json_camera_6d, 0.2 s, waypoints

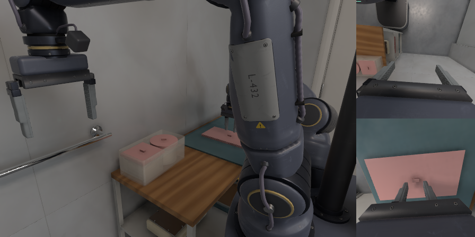R 292 58 1222, 0 94 34, -78 -22 59, 40. L -220 4 420, 0 94 34, -63 26 -73, 110. Base. Camera 534, 0 -94 -34
{"right": {"position": [0.292, 0.058, 1.222], "rotation": [-0.627, 0.265, -0.733, -0.779, -0.215, 0.588], "gripper": 0.040}, "left": {"position": [-0.220, 0.004, 0.420], "rotation": [0.780, 0.213, -0.589, -0.626, 0.263, -0.734], "gripper": 0.110}, "base": [0.000, 0.000, 0.000]}

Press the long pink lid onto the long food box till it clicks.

{"right": {"position": [0.292, 0.060, 1.223], "rotation": [-0.627, 0.264, -0.733, -0.779, -0.214, 0.589], "gripper": 0.040}, "left": {"position": [-0.220, 0.004, 0.421], "rotation": [0.780, 0.213, -0.589, -0.626, 0.262, -0.734], "gripper": 0.110}, "base": [0.000, 0.000, 0.000]}
